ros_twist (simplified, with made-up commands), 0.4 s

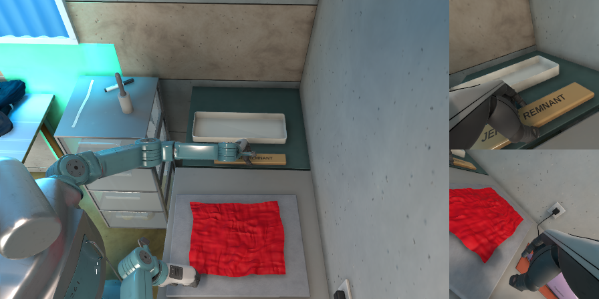R 428 22 118, 0 0 -100, 100 7 0, 27, tips 15 17 125, 15 76 126, 6 43 75. L 618 578 17, 42 1 -91, 5 -100 1, 30, tips 15 -15 125, 15 -77 126, 6 -43 74. Camera 567 -306 1194, -4 62 -79, 100 6 0

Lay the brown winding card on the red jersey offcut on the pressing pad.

right_twist: {linear: {x: 0.000, y: 0.000, z: 0.000}, angular: {x: 0.00, y: 0.00, z: 0.00}}
right_gripper: {position: 0.027}
right_thumb: {thumb_x: 0.000, thumb_y: 0.000, thumb_z: 0.000}
right_index: {index_x: 0.000, index_y: 0.000, index_z: 0.000}
right_middle: {middle_x: 0.000, middle_y: 0.000, middle_z: 0.000}
left_twist: {linear: {x: 0.000, y: 0.000, z: 0.017}, angular: {x: 0.00, y: 0.00, z: 0.00}}
left_gripper: {position: 0.014}
left_thumb: {thumb_x: 0.002, thumb_y: -0.038, thumb_z: -0.006}
left_index: {index_x: 0.003, index_y: 0.030, index_z: -0.007}
left_middle: {middle_x: 0.000, middle_y: 0.000, middle_z: -0.010}
